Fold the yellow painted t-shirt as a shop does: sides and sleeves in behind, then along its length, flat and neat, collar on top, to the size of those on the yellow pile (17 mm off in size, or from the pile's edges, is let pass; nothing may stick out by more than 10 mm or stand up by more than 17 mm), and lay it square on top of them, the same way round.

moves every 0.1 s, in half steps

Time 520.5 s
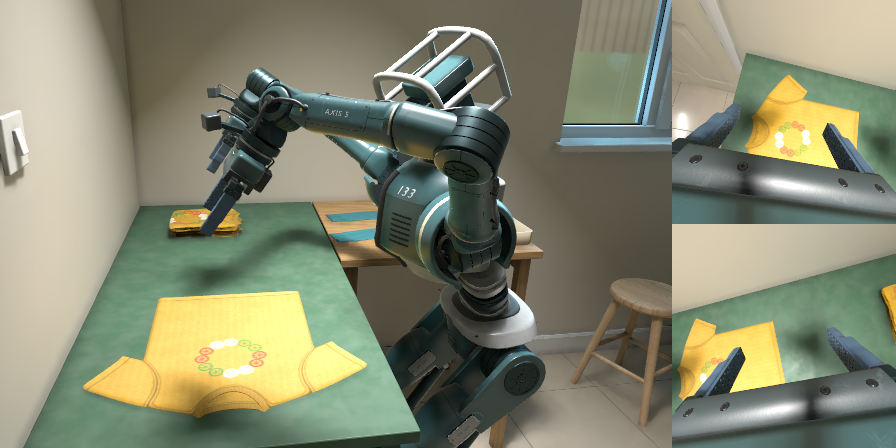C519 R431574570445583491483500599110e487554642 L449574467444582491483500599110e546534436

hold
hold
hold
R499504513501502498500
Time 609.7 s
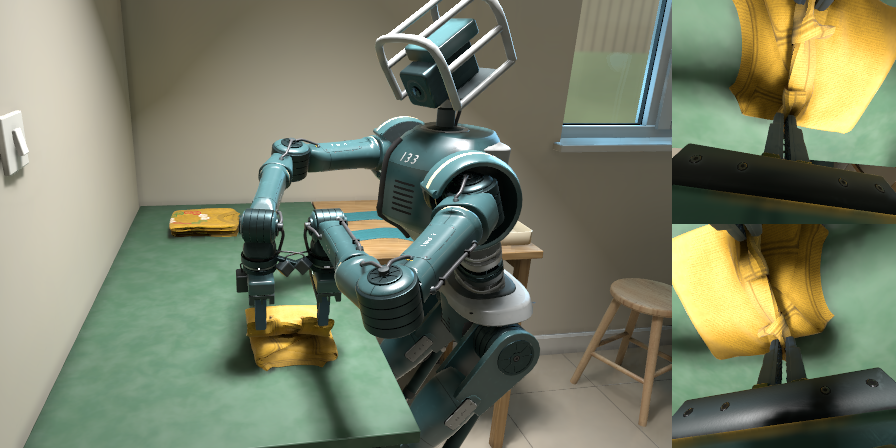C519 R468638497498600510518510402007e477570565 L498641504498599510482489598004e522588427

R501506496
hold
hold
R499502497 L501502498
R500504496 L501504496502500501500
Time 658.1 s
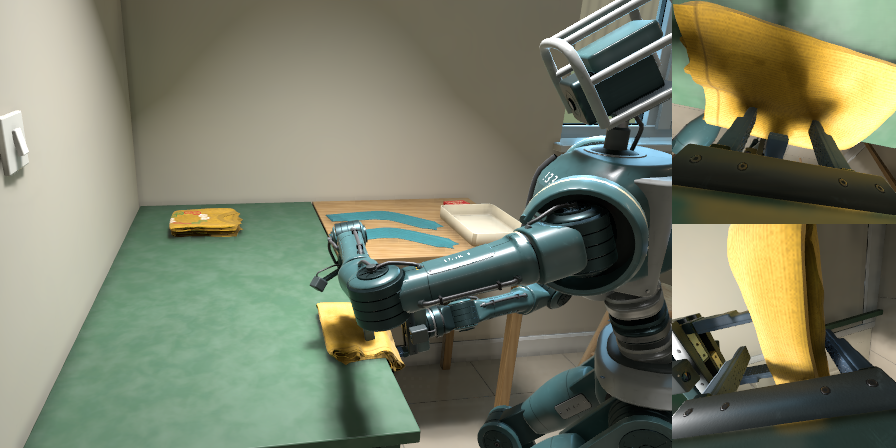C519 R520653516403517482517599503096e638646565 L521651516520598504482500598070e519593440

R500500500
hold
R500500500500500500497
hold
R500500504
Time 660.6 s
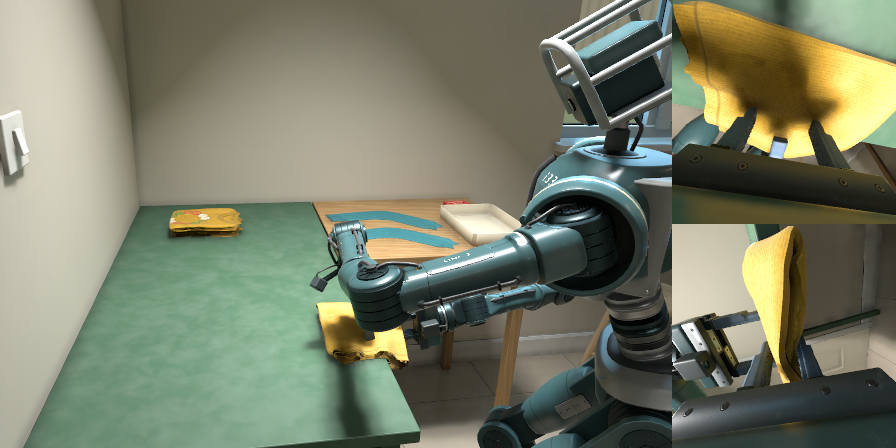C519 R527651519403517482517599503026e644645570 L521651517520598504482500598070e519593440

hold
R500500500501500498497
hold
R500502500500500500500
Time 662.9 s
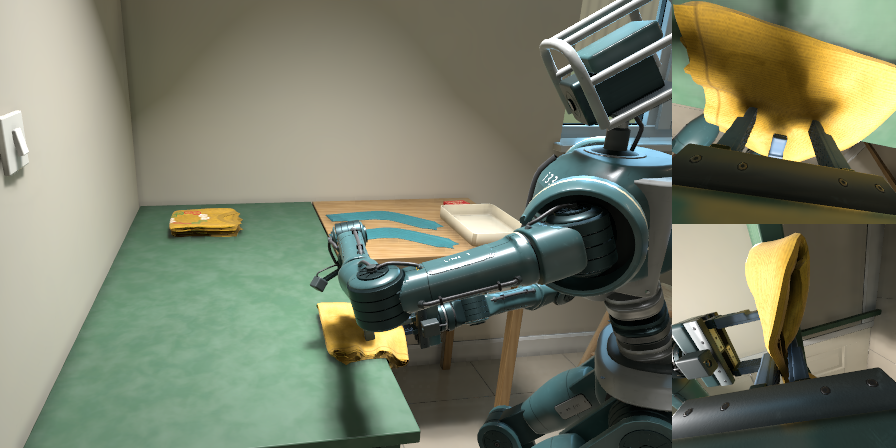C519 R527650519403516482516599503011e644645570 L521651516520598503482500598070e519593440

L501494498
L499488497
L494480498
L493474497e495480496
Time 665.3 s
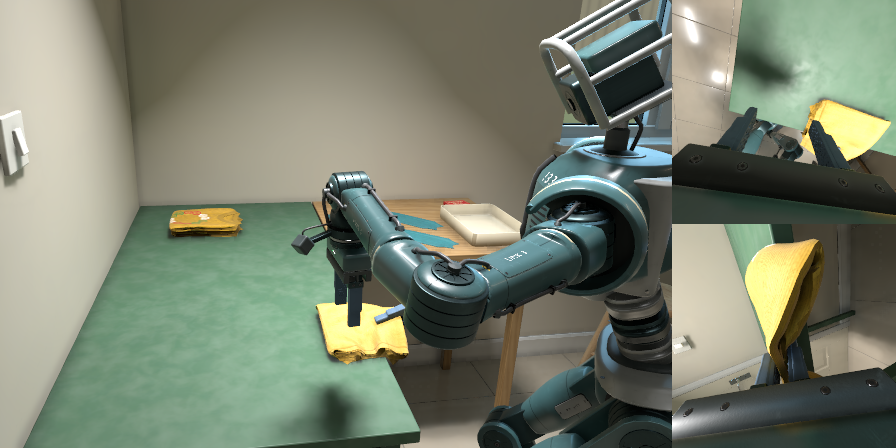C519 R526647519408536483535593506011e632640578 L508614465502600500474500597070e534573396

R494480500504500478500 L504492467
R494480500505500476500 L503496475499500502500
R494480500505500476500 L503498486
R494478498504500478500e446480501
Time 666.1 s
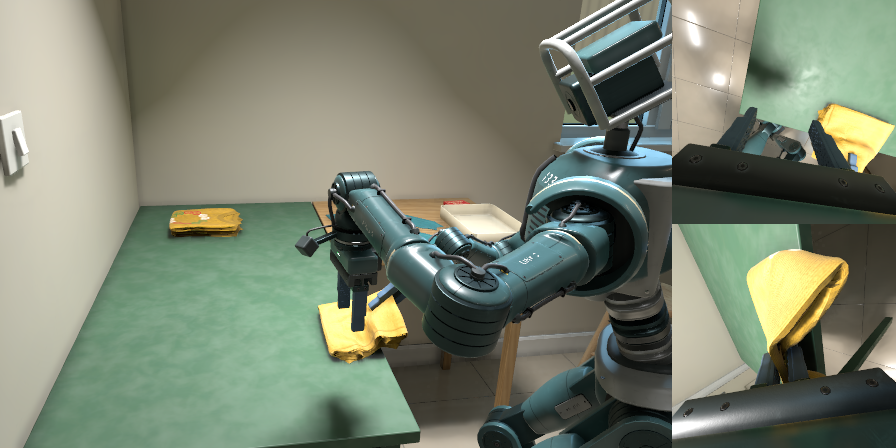C519 R524638518426566486565575512011e610632577 L509613459500600500474500596070e538572391

R490476498506502474500
R490476498504502474500
R488476498503500475500
R490476498505500476500
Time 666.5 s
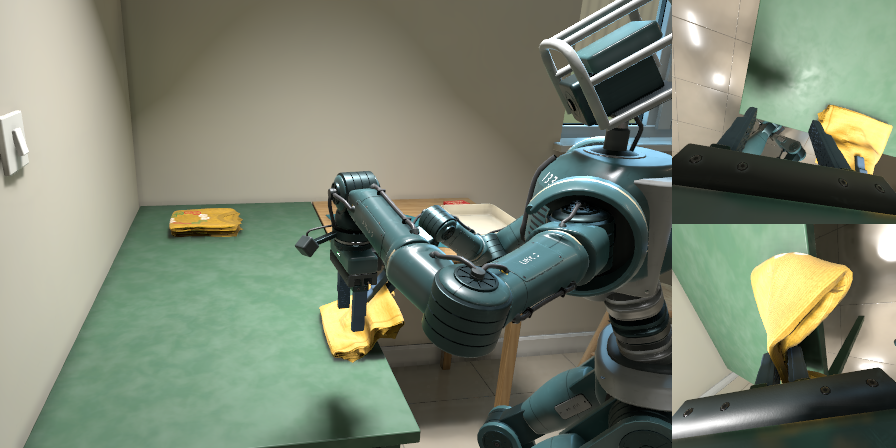C519 R521633518440579489578561514011e599627573 L509613459500600500474500596070e538572391

R490474498505500476500
R490474498505500476500e455460483
R490476498504500478500
R490476498504500478500
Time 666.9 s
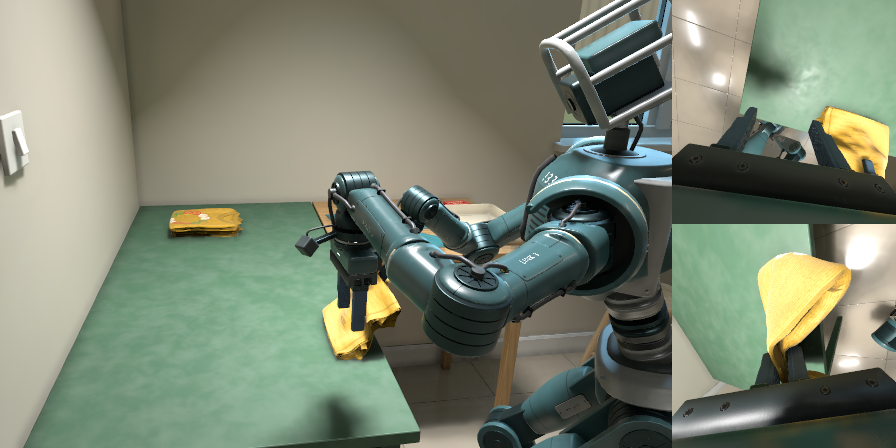C519 R519627517454589492587546516011e589618568 L509613459500600500474500596070e538572391

R490476498502500477500e460454487
R488474498504500478500e459444495
R487474499503500480500e462440498
R490474498503500480500e467440496
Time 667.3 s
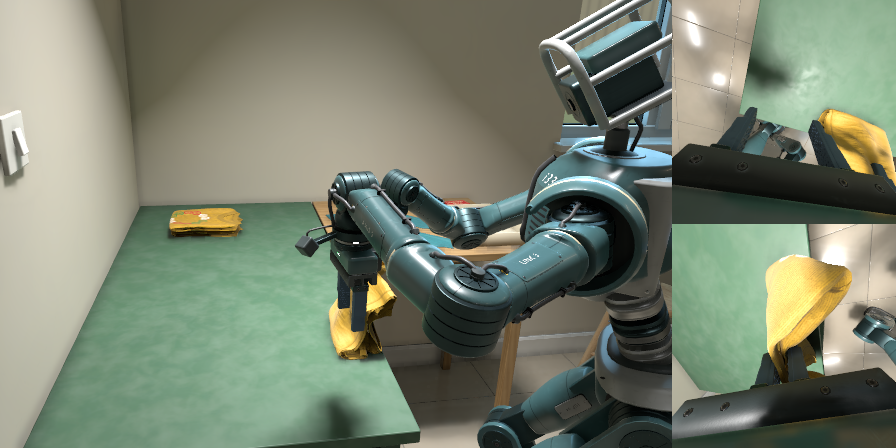C519 R517622517469595494593531517011e581607566 L509613459500600500474500596070e538572391

R492474499503500480500e471438497
R496472500503500482500e474440496
R498470499502500484500e478444496
R498470499502500484500e481448493
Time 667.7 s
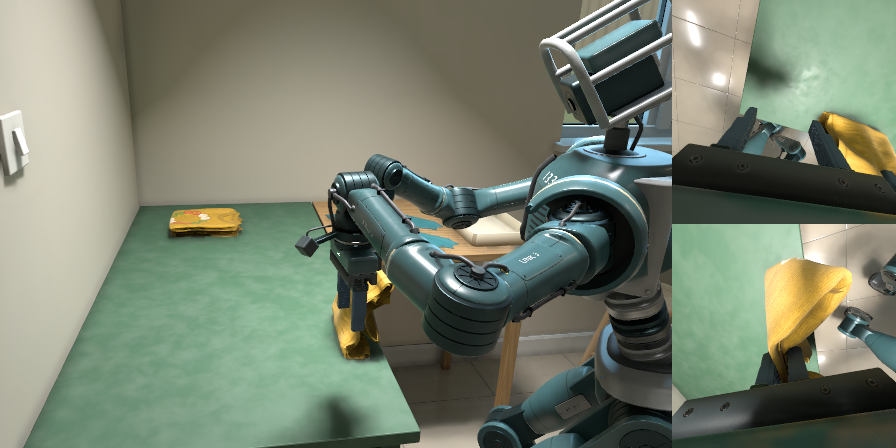C519 R516616517483598497597518518011e575594565 L509613459500600500474500596070e538572391

R497468501501500485500e483448494
R500468500502500488500e486448497
R500470500502500488500e490452494
R500472500502500490500e491460490
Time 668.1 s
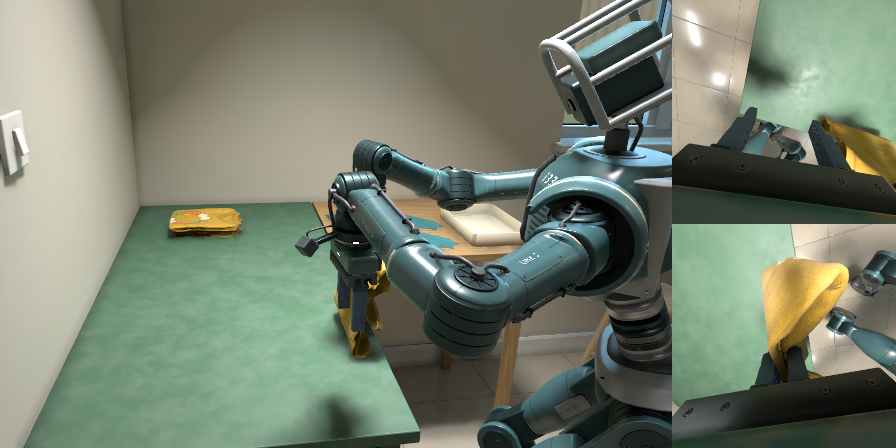C519 R516610517493600499598507518011e572583564 L509613459500600500474500596070e538572391

R500474500501500492500e493466491
R500476500501500492500e497470492
R500480500e494470493
R500484500501500496504e497474497
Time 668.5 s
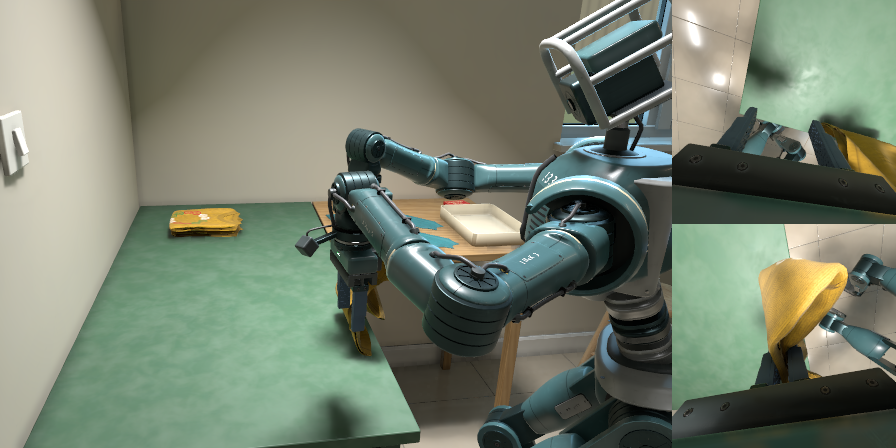C519 R516604516498600499598502518011e571576562 L509613459500600500474500596070e538572391

R499488502501500496500e499480497
R500488500e499484497
R500494500e500492500
Re501494503
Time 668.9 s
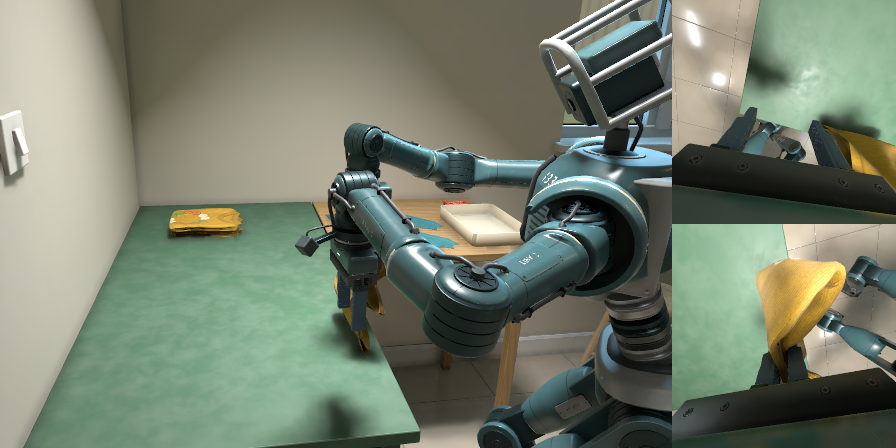C519 R516602517499600500598501518010e571573562 L509613459500600500474500596070e538572391

hold
hold
hold
hold
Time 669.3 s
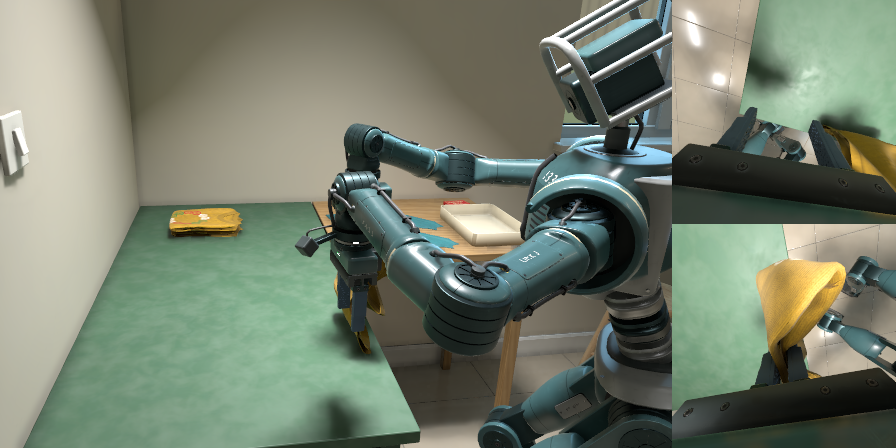C519 R516602517500600500598500518010e571573562 L509613459500600500474500596070e538571391

hold
hold
hold
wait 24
R500498500501498498500 L499500502502500501500
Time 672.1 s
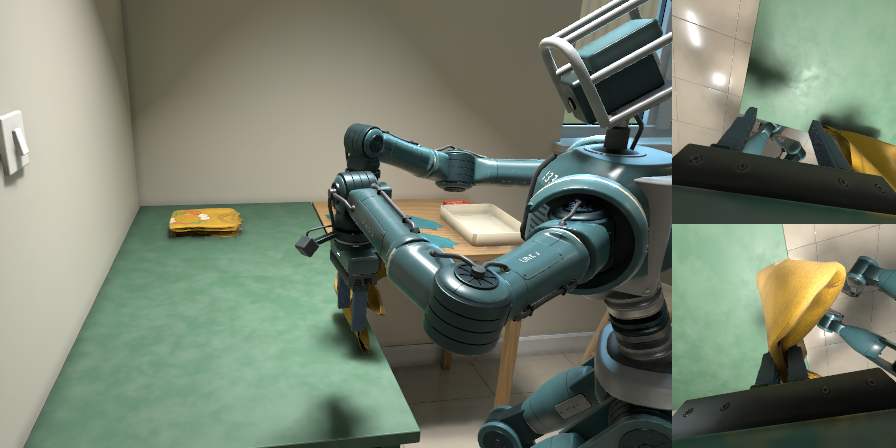C519 R516602517499600500598501518010e571573562 L509613459500600500474500596070e538571391

R499496502501496498500 L499500502504502500500
R499496502500494500500e500484506 L499500504509504499500
R499496502500492500500e502480507 L498500506511504498500
R500494504500490500500e502486507 L500500506514506497500
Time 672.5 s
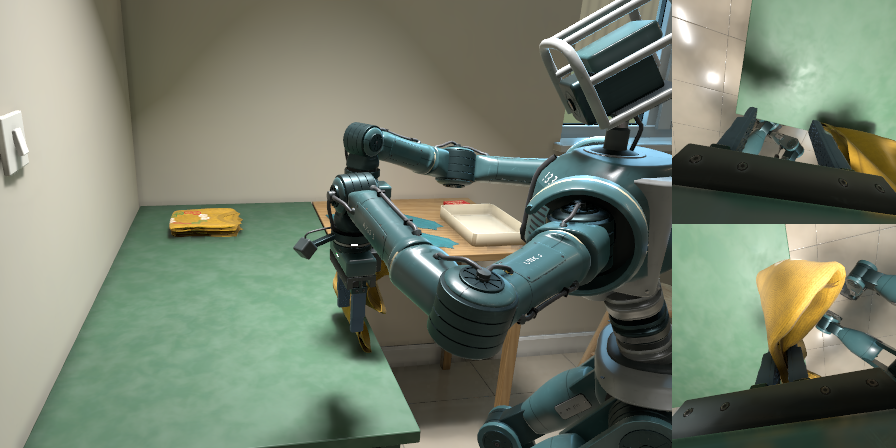C519 R515602517500600500597500523010e571570563 L509613460501600505476495597070e540572390

R500492504498488499500e502486507 L499500508516508498500
R500490504500486500500e500482504 L497500507518508498500
R499490504500484500500e501484503 L498498510520508497500
R499492504500484500500e502482505 L498500510520510497500
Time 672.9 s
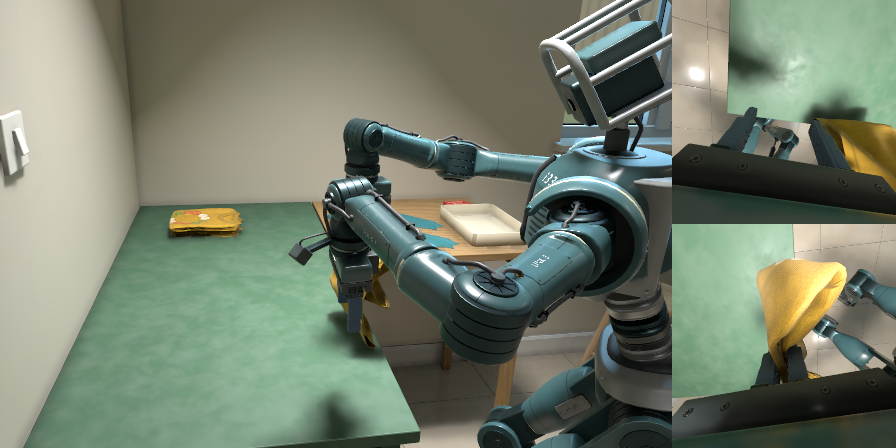C519 R515600518500600500595500532010e571567564 L509613462504598519481482597070e543572387

R500490506500482500500e503482508 L498500510522510498500
R500490506500482500500e502482505 L498500510522508498500
R498490506501482498500e504484501 L498500510522508498500
R498488506501480498500e503484499 L498500510522510500500
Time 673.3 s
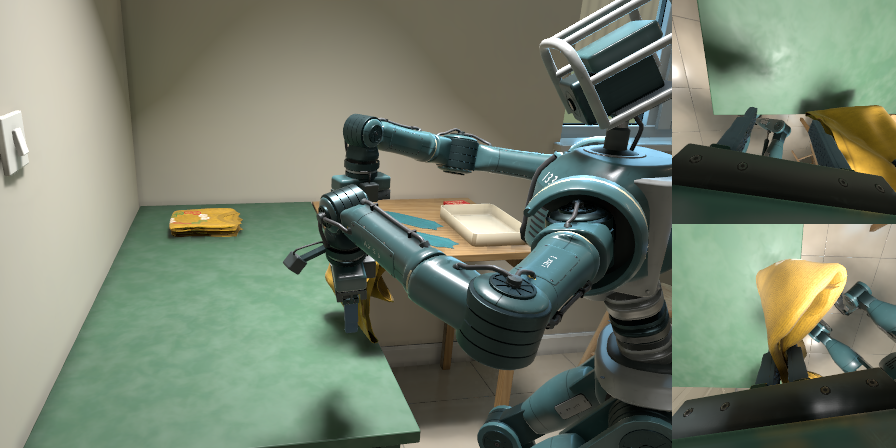C519 R515598519500600500590500544010e572563565 L508613464507594534487467594070e547571384

R500490504500480500500e503484503 L498500510522510500500
R500490506500482500500e504484506 L498500510522508500500
R498488506500482500500e505484504 L498498510523508500500
R498490506500480500500e505486504 L496500509523508500500
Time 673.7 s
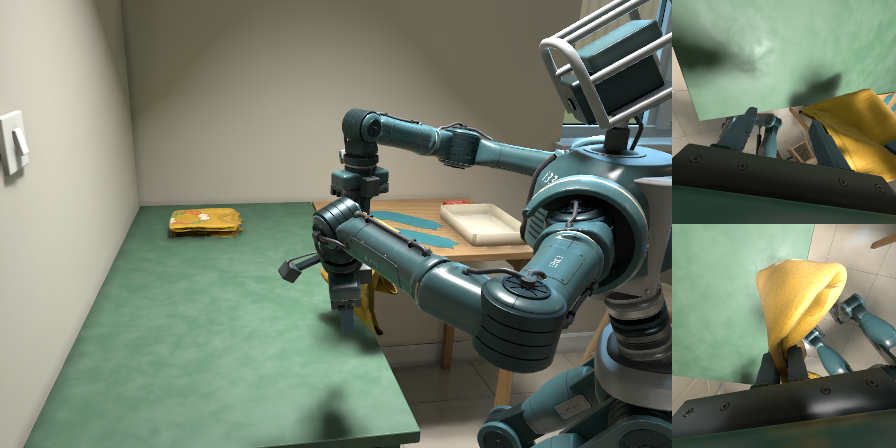C519 R515596520500600500582500557010e572560566 L508613466510587549494452587070e550571382

R500490504500480500500e505482504 L496500509522508500500
R500490506500482500500e503482503 L498500510523508500500
R500490506500482500500e502484501 L498500510523508502500
R499490504500482500500 L498500510523508502500
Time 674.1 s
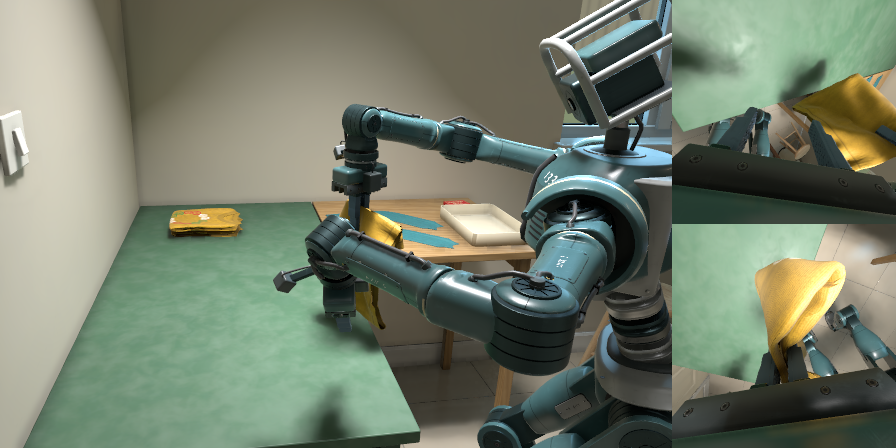C519 R515594521500600500573500568010e573556566 L507613468513577562499438578070e553570380

R498490506500484500500 L498500510521506502500
R499492504500486500500 L499500508519506501500
R499494504500486500500 L499500508518506503500
R499494504500488500500 L499500508516504502500
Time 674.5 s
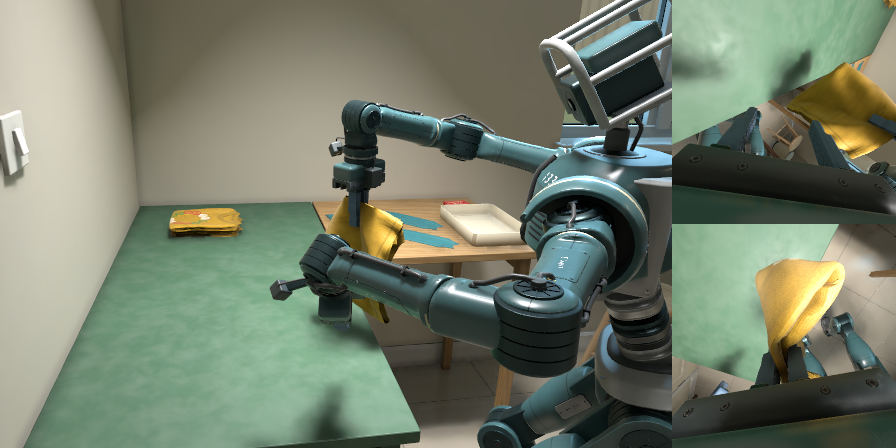C519 R515592522500600500565500576010e573555566 L507613470515568572504427568070e554570379

R501494503500490500500 L498500506513502501500
R501496503500494500500 L499500504508502501500
R499498502500494500500 L499500502506502500500
R499498502
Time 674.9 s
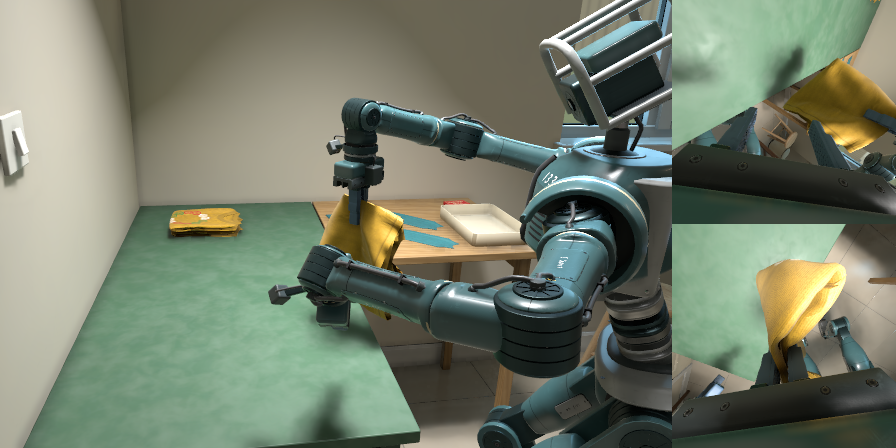C519 R514591523500600500561500579010e573555566 L507613471516562577505422562070e554571379

L500500500502500501500
hold
hold
hold
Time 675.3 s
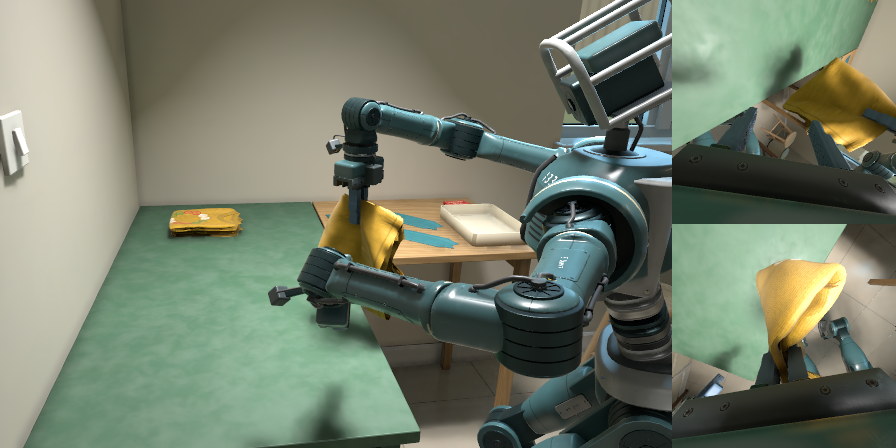C519 R515591523500600500561500579010e573555566 L507613471516561577505421561070e554570379

hold
hold
hold
hold
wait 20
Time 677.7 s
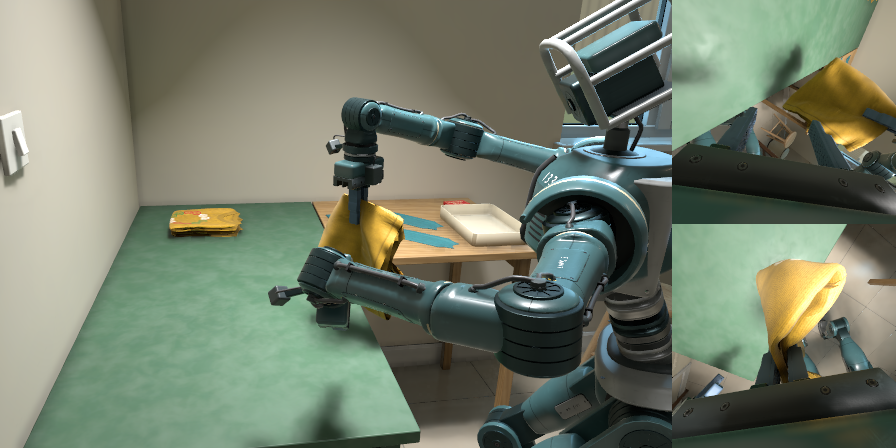C519 R514591523500600500561500579010e573555566 L507613471516561577505421561070e554570379

R500500500500496500500
R500500500500492500500
R503498499500490500500
R503498499500488500500
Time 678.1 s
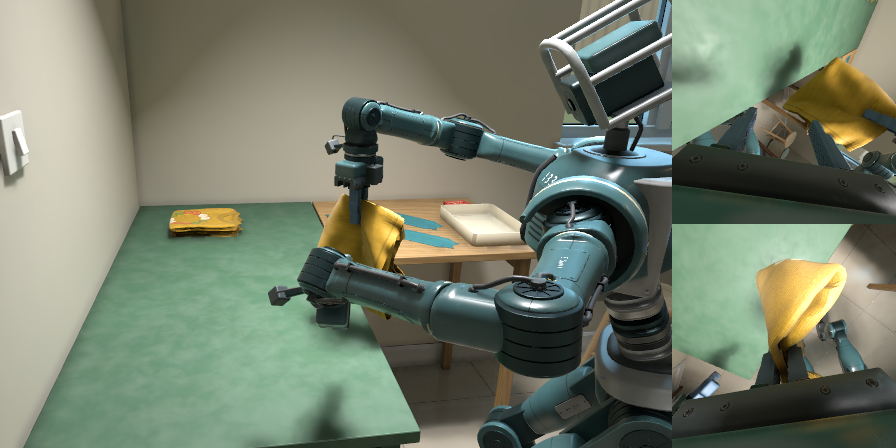C519 R515591523500600500556500583010e573555566 L507613471516561577505421561070e554570379

R502498501500484500500
R502498501500480500500
R504498501500478500500
R504498501500476500500
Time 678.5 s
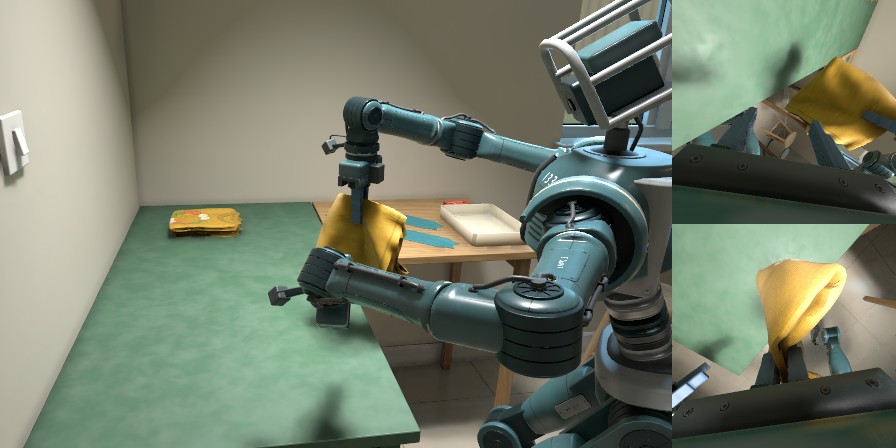C519 R515591523500600500544500590010e573555567 L507613471516561577505421561070e554570379

R504498501500474500500
R504498500500470500500
R504498500500468500500
R504498500500466500500
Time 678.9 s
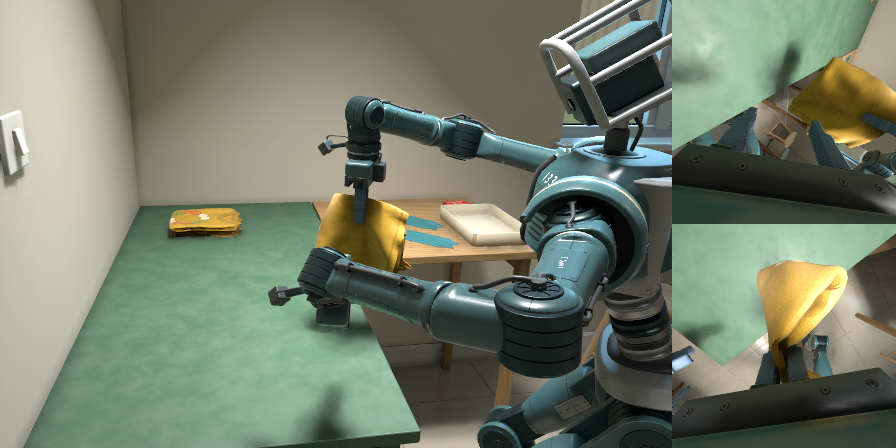C519 R516590523500600500522500597010e574556568 L507613471516561577505421561070e554570379

R504498501500466500500
R504498501500466500500
R506496500498466499500e502492505
R506496500500466500500 L502500501500500500510
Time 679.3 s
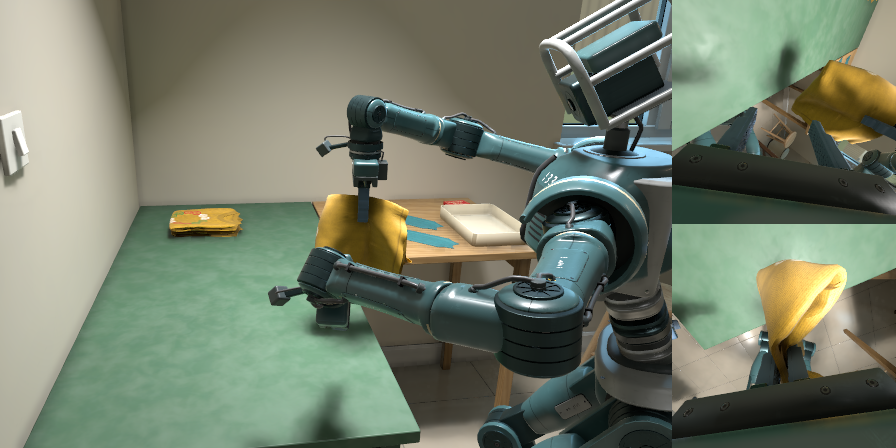C519 R517590523500600500497500600010e574555569 L507613471516561577505421561070e554570379

R504496501500466500500e503488503 L501498503497500497500
R504498501500466500500 L500496504497498492500
R504498501500466500500 L502496507495496490500
R504498500500466500500 L503494508493494485500
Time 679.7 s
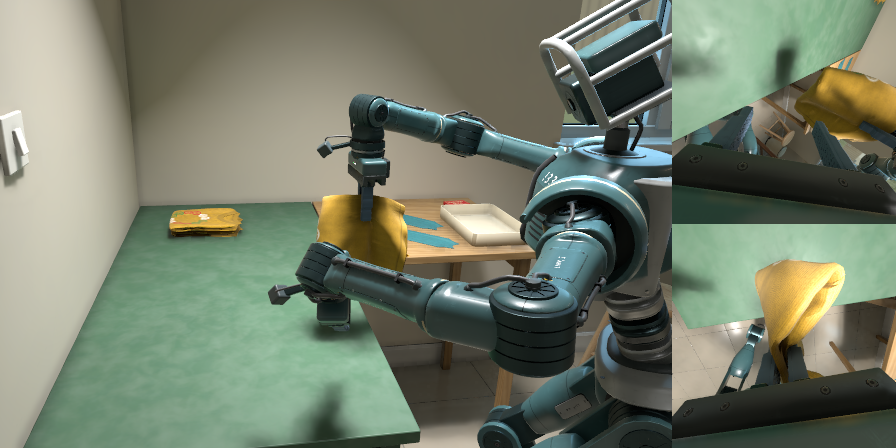C519 R518589524500600500472500596010e574554570 L507613472518563576499423564080e553571380

R504496500500466500500 L503492508490492481500
R506496502500466500500 L503492510489492479500
R506498502500466500500 L506490513488492474500
R504498501500468500500 L505488515487490472500
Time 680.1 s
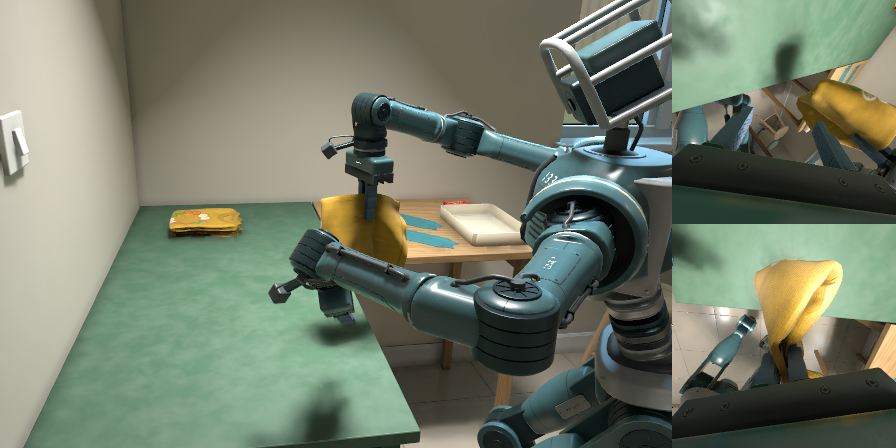C519 R519589524500600500449500586010e575554571 L508611475525565572482430570080e549572382

R504498500500466500500e505488504 L504486517486488469500
R504498500500466500500e507478505 L506486517484488468500
R504496501500466500500 L506486517484488468500
R506496502498466499500 L506486517485488466500
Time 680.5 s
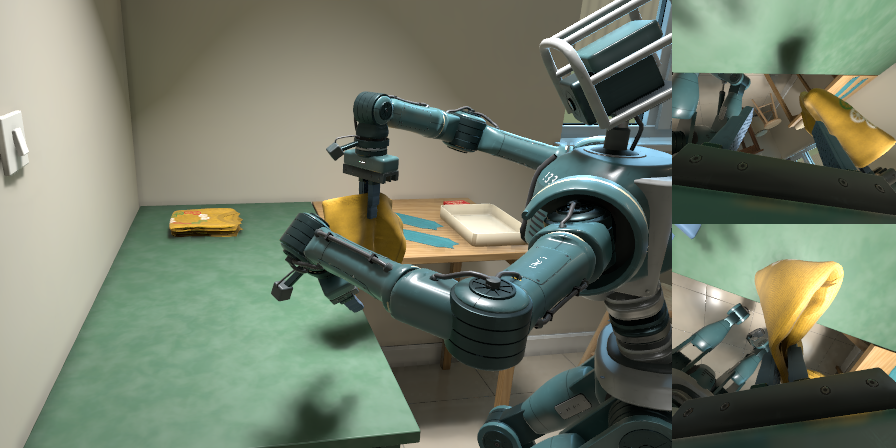C519 R520588524500600500429500570010e576552572 L509608478534566567460446574080e543573387

R506498500498466499500 L506486517485488466500
R504498500500466500500 L506484517485488466500
R504498500500466500500 L506484517485488466500
R504498501500466500500 L508484518485488466500
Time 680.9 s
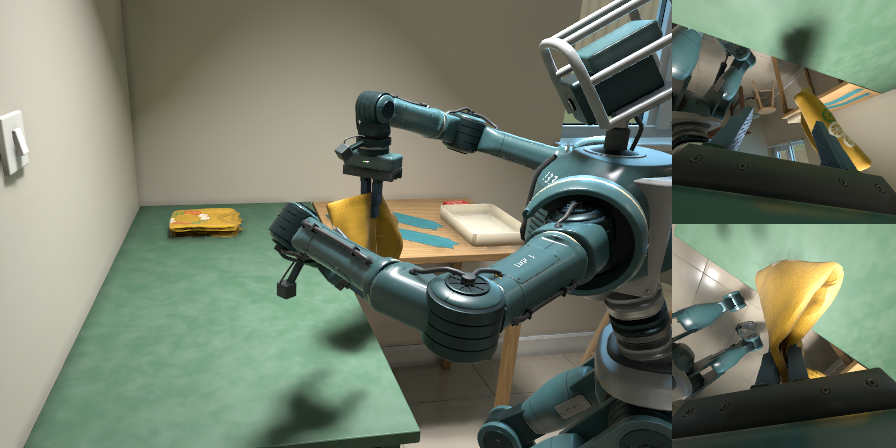C519 R521588524500600500413500550010e576553572 L510604482544564563442467574080e538575392

R504498501500466500500 L506484517484488468500
R504496501500466500500 L506484517484486468500e482494519
R504496501500468500500 L506484517485488466500
R506496502500466500500e504496506 L506482517485488466500
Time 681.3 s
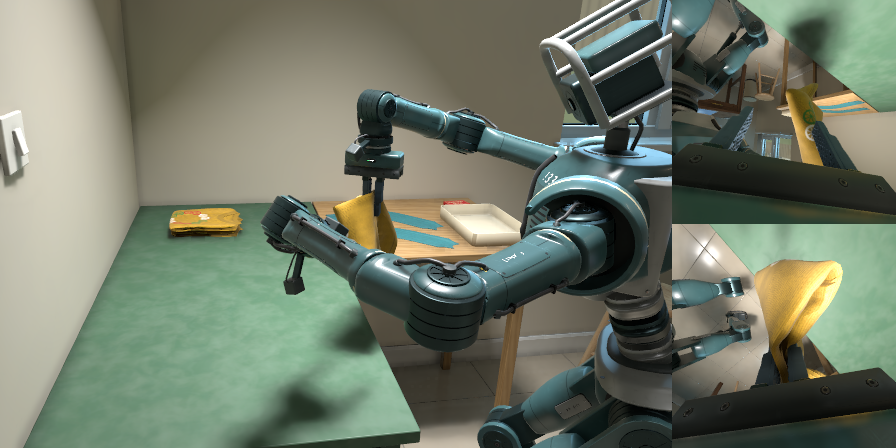C519 R522587524500600500404500527010e576553573 L512601486554559560430491571080e533574397

R506498500500466500500 L505484519485488466500
R504498500500466500500e505488504 L505482519485488466500
R504498500500468500500e509480505 L505482519485488466500
R504496501500470500500 L506484517484488468500
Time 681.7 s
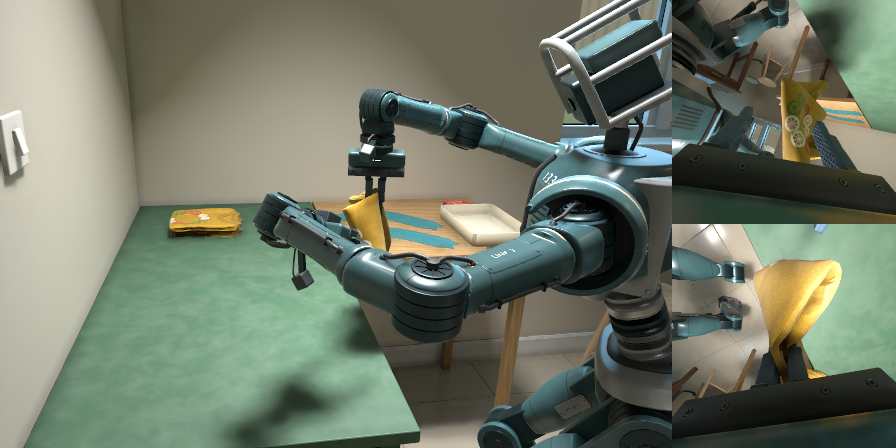C519 R523587525500600500400500503010e577550574 L513597490562551559425518563080e530574402

R504496500500472500500 L504484517484488468500
R504498501500474500500 L504484517485488471500
R504500501500478500500 L502486516488490474500
R502498501500480500500 L503486514491492477500
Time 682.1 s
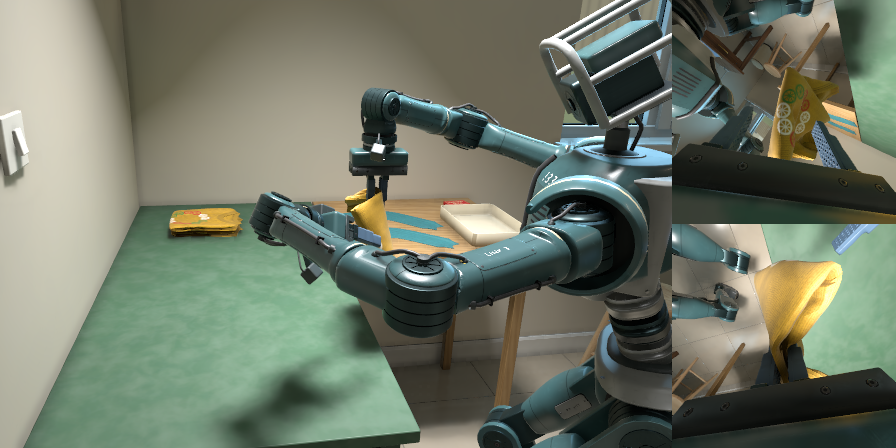C519 R524586525500600500401500485010e577550575 L514594494567543560426539554080e527574405

R503498499500482500500 L502490511492492482500
R503498499500486500500 L503492510491494484500
R502500501500490500500 L502492507494496487500
R502500501498492499500 L500494504497496490500
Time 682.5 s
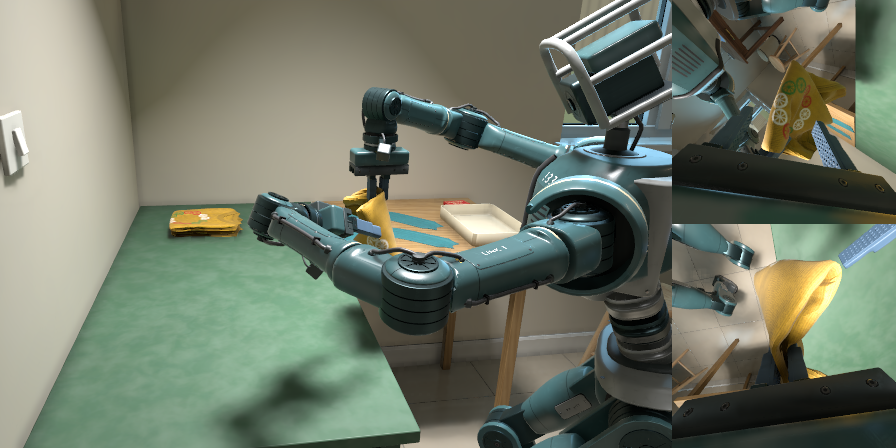C519 R524586525500600500403500475010e577551575 L514592496569539561429550549080e526575407

R500500500498494499500 L501498503498498495500
R500498500
hold
hold
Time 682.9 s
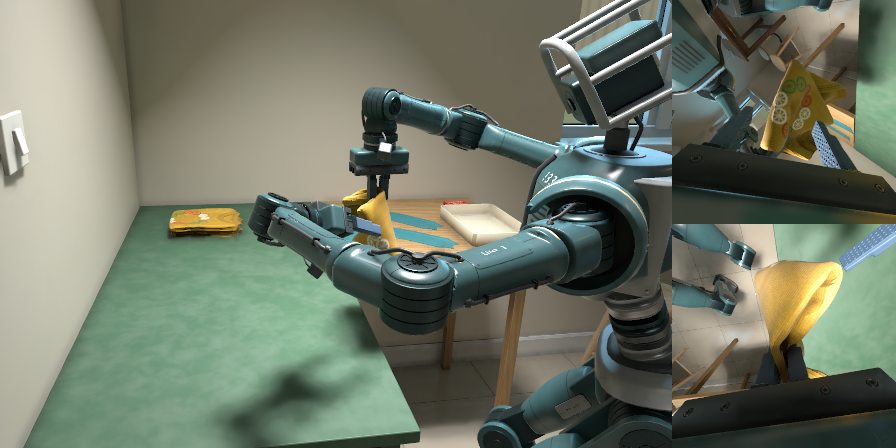C519 R524586525500600500404500473010e577551575 L514592496570538561429552548080e526575407

hold
hold
hold
hold
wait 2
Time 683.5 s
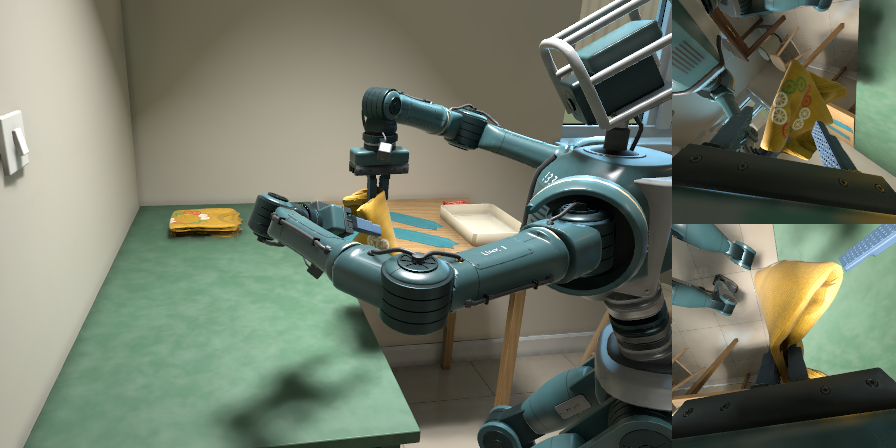C519 R524586525500600500404500473010e577551575 L514592496570539561429552548080e526575407

L503500499499498502490
L506500500499496502500
R500500500 L510500502499496504500
L512502502499494504500
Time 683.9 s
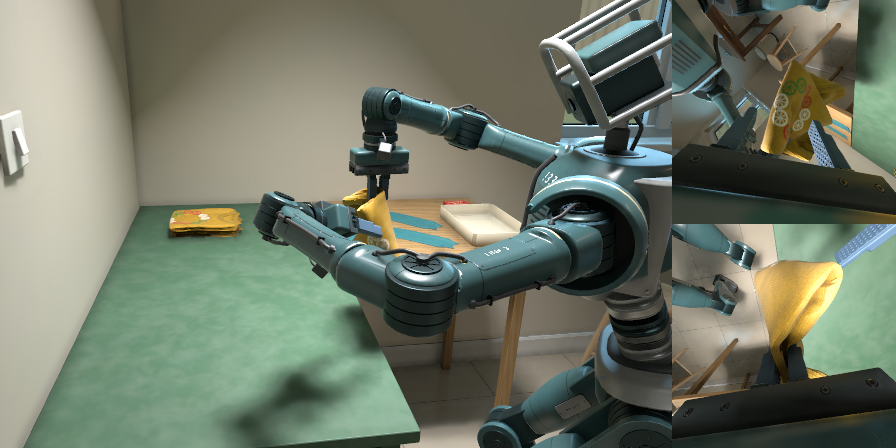C519 R524586525500600500404500473010e577551575 L516592496567541562427551546070e527574405

L514502503498492506500
L518502503498492506500
L520502503499490508500
L519504505499488508500
